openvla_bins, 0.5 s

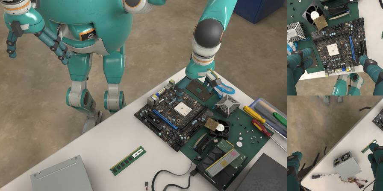R -282 -109 711, 0 61 79, 100 7 -6, 126, tips 0 -75 146, 12 74 147, -12 74 147. L 162 -14 846, 0 61 79, -89 36 -28, 91, tips 0 57 146, 12 -52 147, -12 -52 147. Camera 835, 0 -61 -79

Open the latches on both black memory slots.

128 128 128 128 128 128 255 128 128 128 128 128 128 128 128 128 143 162 173 128 89 79 181 128 127 127 128 127 128 128 127 128
